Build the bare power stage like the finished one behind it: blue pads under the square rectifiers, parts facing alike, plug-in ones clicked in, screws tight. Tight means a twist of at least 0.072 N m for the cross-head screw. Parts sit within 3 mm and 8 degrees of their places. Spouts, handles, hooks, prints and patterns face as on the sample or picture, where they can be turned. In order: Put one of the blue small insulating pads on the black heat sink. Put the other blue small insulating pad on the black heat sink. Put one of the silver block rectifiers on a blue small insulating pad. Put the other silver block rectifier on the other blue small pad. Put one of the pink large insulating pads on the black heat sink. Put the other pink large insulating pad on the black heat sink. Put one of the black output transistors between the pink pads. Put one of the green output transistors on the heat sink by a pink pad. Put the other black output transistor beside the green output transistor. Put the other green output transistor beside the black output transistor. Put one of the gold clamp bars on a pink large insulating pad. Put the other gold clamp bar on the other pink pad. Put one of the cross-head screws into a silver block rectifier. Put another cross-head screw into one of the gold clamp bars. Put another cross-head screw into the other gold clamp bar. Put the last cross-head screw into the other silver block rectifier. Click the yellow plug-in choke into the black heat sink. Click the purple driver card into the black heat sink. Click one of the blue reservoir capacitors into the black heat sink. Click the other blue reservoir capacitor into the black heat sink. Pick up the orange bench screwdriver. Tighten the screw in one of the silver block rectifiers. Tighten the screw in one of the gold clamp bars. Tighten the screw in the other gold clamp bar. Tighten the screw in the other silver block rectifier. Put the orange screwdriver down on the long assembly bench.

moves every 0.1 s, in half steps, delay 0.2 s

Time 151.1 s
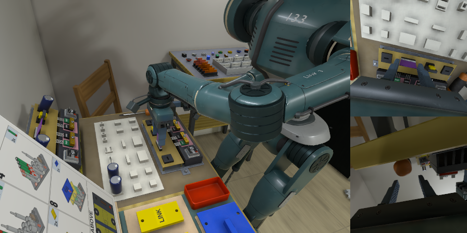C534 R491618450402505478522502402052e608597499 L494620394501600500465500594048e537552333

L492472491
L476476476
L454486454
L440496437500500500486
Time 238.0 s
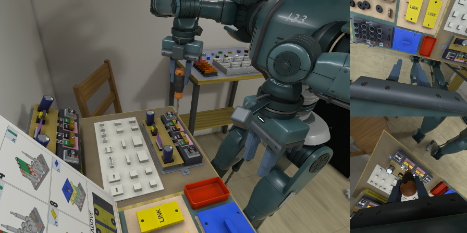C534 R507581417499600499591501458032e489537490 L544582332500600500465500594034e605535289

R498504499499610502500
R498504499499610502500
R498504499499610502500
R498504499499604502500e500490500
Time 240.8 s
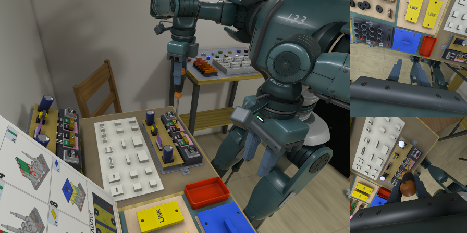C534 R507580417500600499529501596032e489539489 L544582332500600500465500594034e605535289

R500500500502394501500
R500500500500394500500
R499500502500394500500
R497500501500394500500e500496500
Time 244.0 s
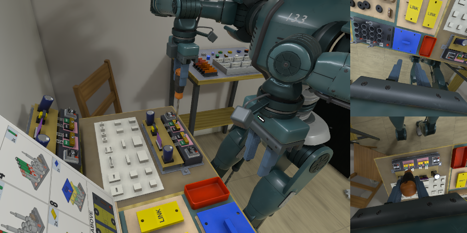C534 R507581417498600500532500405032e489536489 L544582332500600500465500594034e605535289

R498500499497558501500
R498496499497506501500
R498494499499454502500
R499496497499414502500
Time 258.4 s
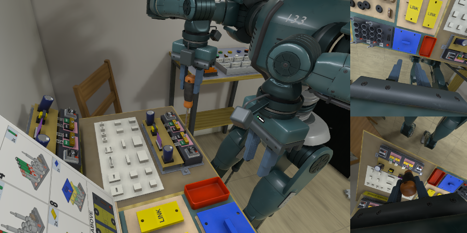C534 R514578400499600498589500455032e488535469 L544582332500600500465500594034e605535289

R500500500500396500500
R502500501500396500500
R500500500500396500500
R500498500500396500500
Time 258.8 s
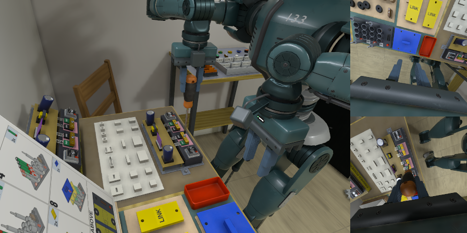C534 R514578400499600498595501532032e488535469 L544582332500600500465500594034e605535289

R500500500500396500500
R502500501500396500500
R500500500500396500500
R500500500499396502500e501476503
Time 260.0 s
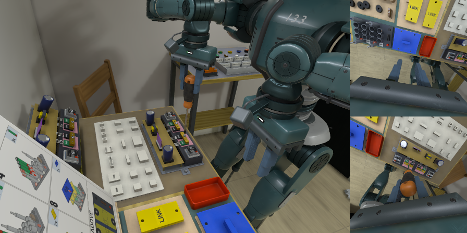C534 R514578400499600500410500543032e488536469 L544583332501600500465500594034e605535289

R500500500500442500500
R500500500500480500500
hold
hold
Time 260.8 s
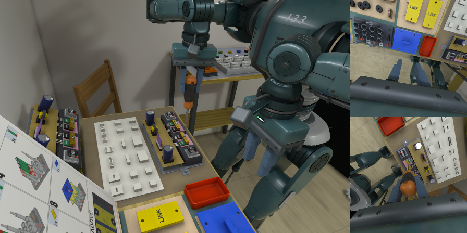C534 R514579400499600500401499489032e488538468 L544582332500600500465500594034e605535289

R500508500502544501500
R500504500500586500500
R499504502500606500500
R499504502500610500500
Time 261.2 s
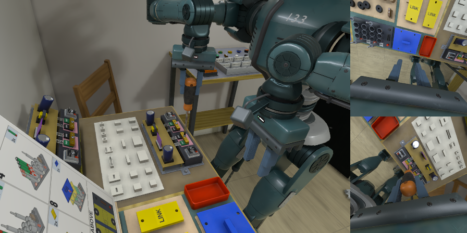C534 R514580400499600501401499511032e488539468 L544582332500600500465500594034e605535289

R500504500500610500500e499494504
R500504500500608500500
R500504500500610500500
R500504500500610500500
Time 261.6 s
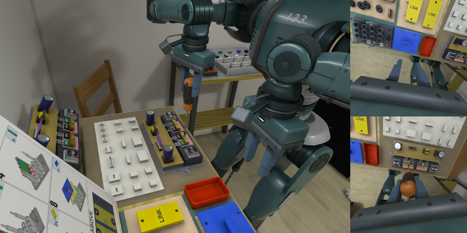C534 R514580400500600500440500580032e488538469 L544582332500600500465500594034e605535289

R500504500500612500500
R500504500500610500500
R500504500500610500500
R500504500500610500500
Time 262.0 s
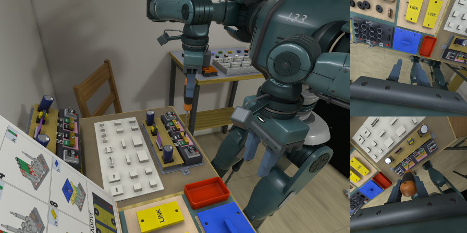C534 R514580400500600499518501598032e488537469 L544583332501600500465500594034e605535289

R500504500500610500500e501488504
R500504500498608499500 Le503500499
R498504499498610499500e501494504
R498504499500610500500 Le503494499
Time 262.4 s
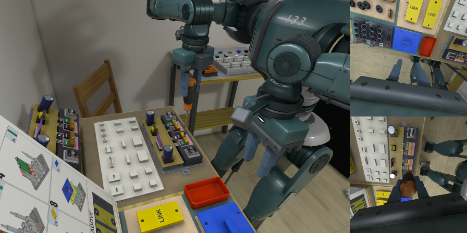C534 R514580400500600499584501554032e488535469 L544583332500600500465500594034e605536289

R500504500500608500500e500498500
R500504500499606502500
R500504500499608502500
R498504499500608500500
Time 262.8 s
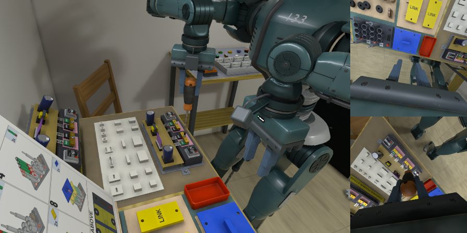C534 R514580400499600499597501475032e488533470 L544582332500600500465500594034e605535289

R497504501500610500500
R497504501500610500500
R499504502499608502500
R500504500499600502500
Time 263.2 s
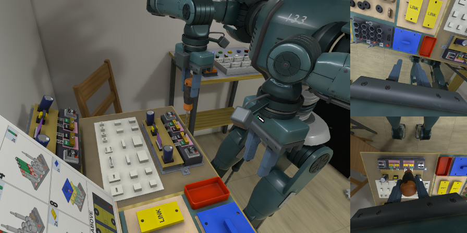C534 R514580400499600499548500412032e488532470 L544582332500600500465500594034e605535289

R500504500500562500500
R498504499500524500500
hold
hold
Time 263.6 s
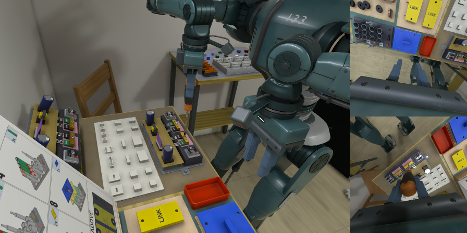C534 R514580400498600500491499400032e488530470 L544582332500600500465500594034e605535289

R500500500500492500500
R500494500500480500500
R500494500500446500500
R500496500500412500500
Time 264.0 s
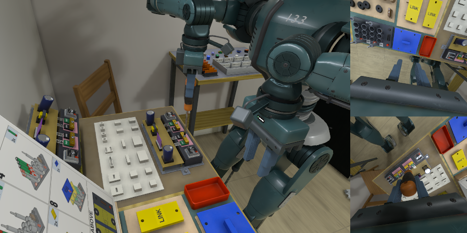C534 R514580400498600500494500400032e488530470 L544583332500600500465500594034e605535289

R500498500500398500500
R500500500500394500500
R500500500500394500500
R501500498500394500500
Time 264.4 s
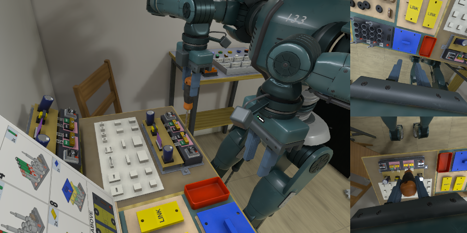C534 R514579400499600499556500417032e488532470 L544582332500600500465500594034e605535289

R501500498500394500500
R500500500500394500500
R500498500500392500500
R502498501500394500500e499500502
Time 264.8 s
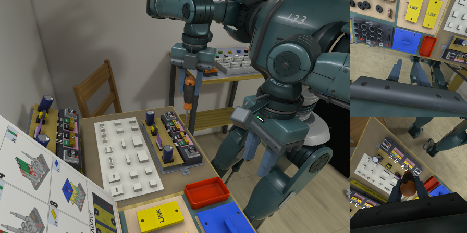C534 R514580399499600499599501484032e488534469 L544582332500600500465500594034e605535289

R502500501500394500500
R500500500500392500500
R500500500500394500500
R499500502500392500500
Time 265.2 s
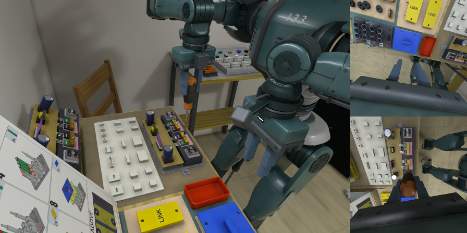C534 R514580400499600499580501560032e488535469 L544582332500600500465500594034e605535289

R499500502500392500500
R500500500500394500500
R500500500502394501500
R500500500502394501500
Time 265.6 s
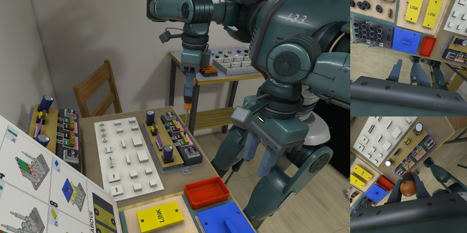C534 R514580400500600499511501599032e488537469 L544582332501600500465500594034e605535289

R500500500500392500500
R500500500500394500500
R500498500500394500500
R500498500500394500500e500496500
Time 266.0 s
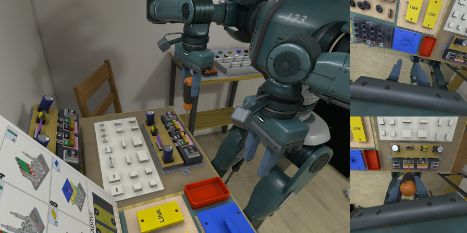C534 R514580400500600500435500576032e488538469 L544582332500600500465500594034e605535289

R500500500500394500500
R500502500500402500500
R500506500500440500500
R500508500500484500500
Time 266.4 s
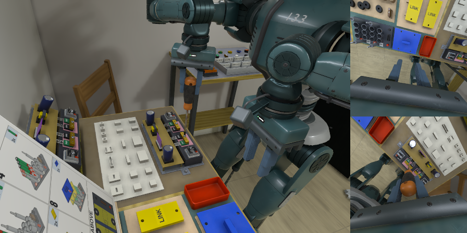C534 R514580400499600500400499507032e488538468 L544582332500600500465500594034e605535289

R500506500500540500500
R500504500500586500500
R500504500500606500500
R500504500500612500500
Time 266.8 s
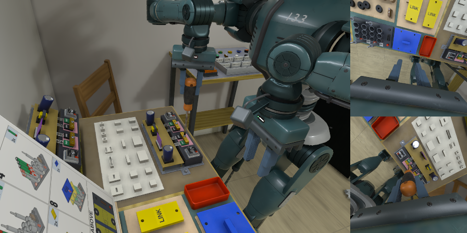C534 R514580400499600500401499511032e488539468 L544582332500600500465500594034e605535289

R500504500500610500500
R500504500500612500500
R500504500500610500500
R500504500500610500500
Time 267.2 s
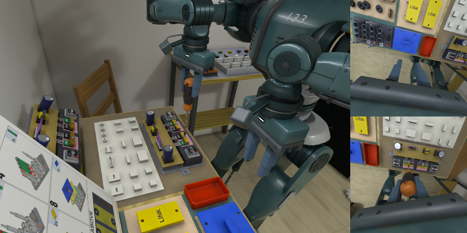C534 R514580400500600500440500580032e488538468 L544582332500600500465500594034e605535289

R500504500500610500500
R500504500498610499500
R500504500498612499500
R500504500500612500500
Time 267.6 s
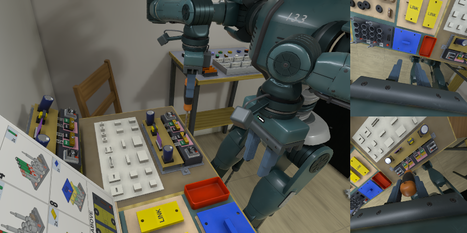C534 R514580400500600500517500599032e488538469 L544582332500600500465500594034e605535289

R500504500500610500500
R498504499500610500500e499492504
R498504499498610499500
R500504500500610500500
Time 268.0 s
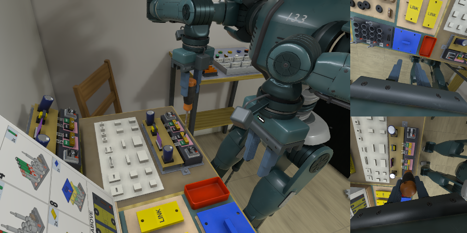C534 R514580400499600499584501554032e488537469 L544582332500600500465500594034e605535289

R500504500500608500500
R500504500500608500500
R499504502500608500500
R499504502500608500500e501490503
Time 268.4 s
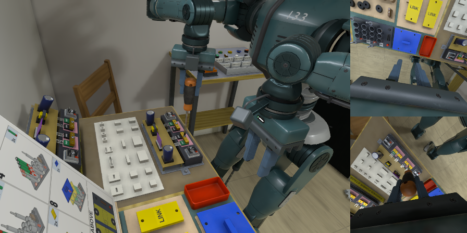C534 R514580400499600499597501475032e488536469 L544583332501600500465500594034e605534289

R500504500500610500500 Le500506500
R500504500500610500500
R500504500499610502500
R499504502500600500500
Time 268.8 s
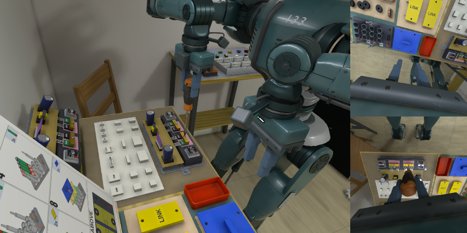C534 R514580400498600499548500412032e488534469 L544582332500600500465500594034e605535289

R500500500500556500500
R500496500500506500500
R500494500500452500500
R500494500500412500500
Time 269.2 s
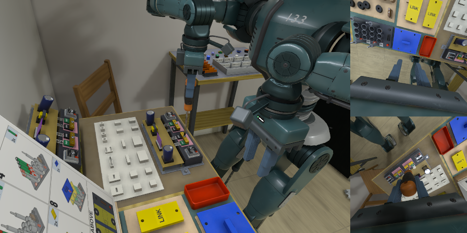C534 R514580400498600500495500400032e488532469 L544583332501600500465500594034e605535289

R498498499500396500500
R500500500500392500500
R500500500500394500500
R500500500500394500500
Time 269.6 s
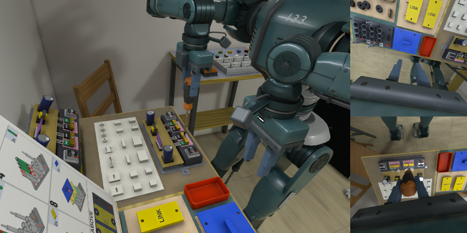C534 R514580400498600499556500417032e488533469 L544582332500600500465500594034e605535289

R500500500500394500500
R500500500500394500500
R500500500500394500500
R500498500500392500500
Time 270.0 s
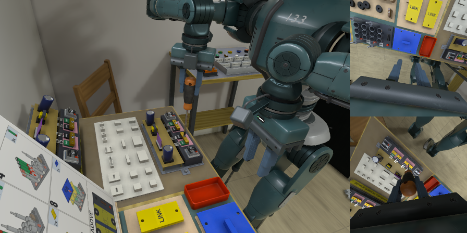C534 R514580400499600499599501483032e488535469 L544582332500600500465500594034e605535289

R502498501500392500500
R502500501500394500500
R500500500500394500500
R500500500500394500500
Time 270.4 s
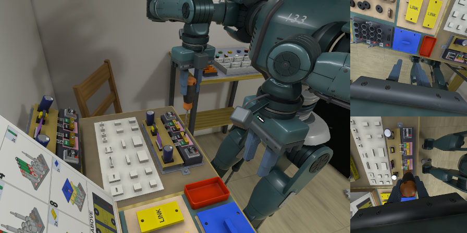C534 R514580400500600499580501561032e488537469 L544582332500600500465500594034e605535289

R500500500502394501500
R500500500502394501500
R500500500500392500500
R500500500500392500500
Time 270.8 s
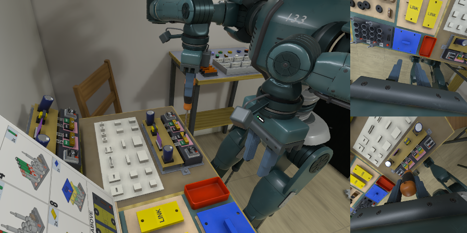C534 R514580400500600500512500599032e488538469 L544582332500600500465500594034e605535289

R500500500500392500500e500494500
R500500500500394500500e499482502
R499500502500394500500e501474504
R499500502500394500500
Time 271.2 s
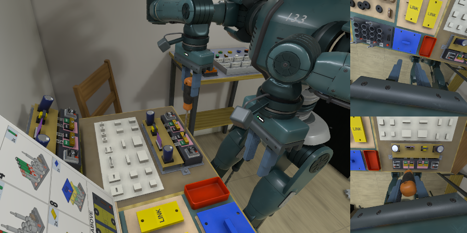C534 R514580400500600500435500576032e488538468 L544582332501600500465500594034e605534289

R500498500502392501500
R500498500502400501500
R500500500500438500500
R500500500500478500500
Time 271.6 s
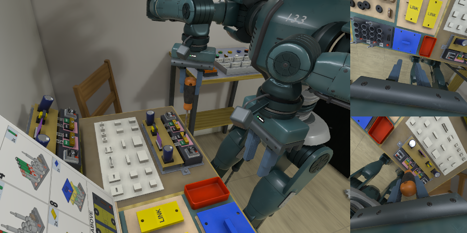C534 R514580400499600501400499507032e488536469 L544582332500600500465500594034e605535289

hold
hold
R500504500
R500508500500508500500
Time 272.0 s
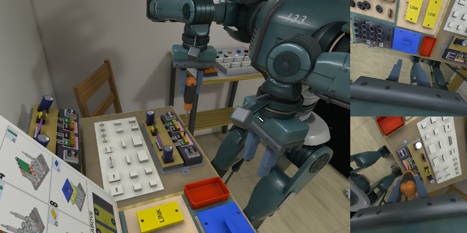C534 R514580400499600501401499488032e488536468 L544582332500600500465500594034e605535289

R500508500500546500500
R500504500500586500500
R500504500500604500500
R500504500500608500500
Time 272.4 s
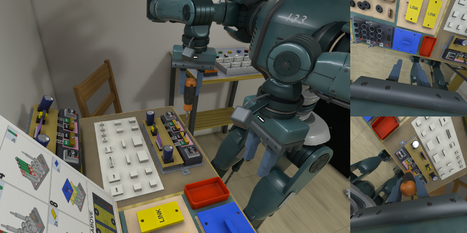C534 R514580400499600500401499512032e488537469 L544582332500600500465500594034e605535289

R500504500500610500500
R500504500500610500500
R500504500498608499500e500490506
R500504500498610499500
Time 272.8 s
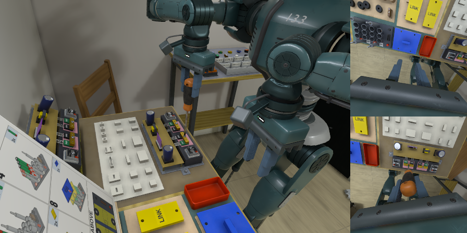C534 R514580400500600500440500580032e488536469 L544582332500600500465500594034e605535289

R500504500500610500500
R498504499500610500500
R498504499500610500500
R500504500500610500500
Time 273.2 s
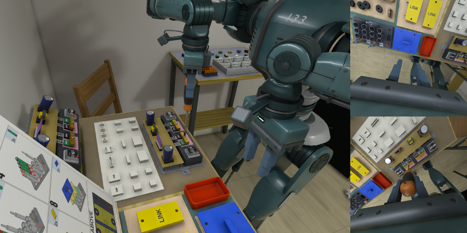C534 R514580400500600499517501598032e488534469 L544582332500600500465500594034e605535289

R500504500500608500500
R500504500500610500500
R500504500500610500500
R500504500500610500500
